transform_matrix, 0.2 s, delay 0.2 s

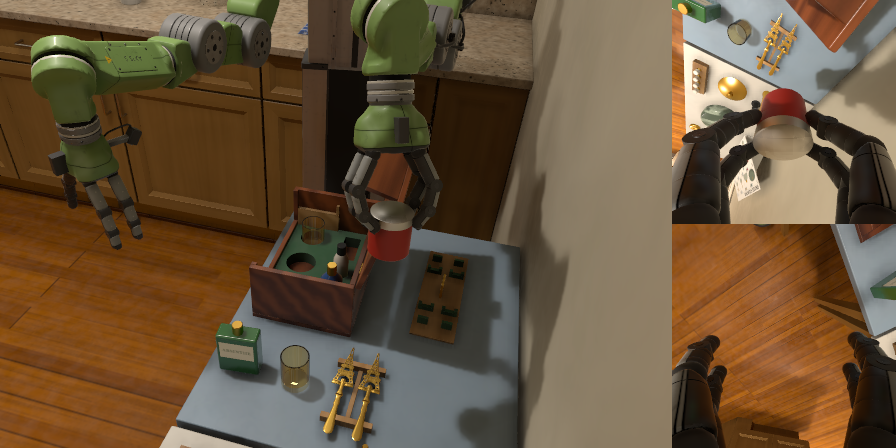R 642 -381 1001, 0 0 -100, 64 77 0, 126, tips 18 -74 147, 18 74 147, -18 74 147, -18 -74 147. L 755 85 1124, 40 10 -91, -30 95 -3, 43, tips 19 28 146, 18 -30 146, -18 -30 146, -18 28 146. Base. Camera 1360 42 1570, -79 -4 -61, -8 100 3
right matrix: -0.768 0.640 0.000 0.642 0.640 0.768 0.001 -0.381 0.001 0.000 -1.000 1.001; gripper: 0.126; thumb: 0.018 -0.074 0.147; index: 0.018 0.074 0.147; middle: -0.018 0.074 0.147; ring: -0.018 -0.074 0.147
left matrix: -0.868 -0.299 0.396 0.755 -0.284 0.954 0.097 0.085 -0.406 -0.028 -0.913 1.124; gripper: 0.043; thumb: 0.019 0.028 0.146; index: 0.018 -0.030 0.146; middle: -0.018 -0.030 0.146; ring: -0.018 0.028 0.146
base: 0.000 0.000 0.000

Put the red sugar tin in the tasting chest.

right matrix: -0.768 0.640 -0.001 0.642 0.640 0.768 0.001 -0.381 0.001 0.000 -1.000 1.001
left matrix: -0.757 -0.550 0.353 0.722 -0.527 0.833 0.170 -0.009 -0.387 -0.058 -0.920 1.117; gripper: 0.028; thumb: 0.018 0.012 0.141; index: 0.018 -0.006 0.139; middle: -0.018 -0.007 0.139; ring: -0.018 0.008 0.140
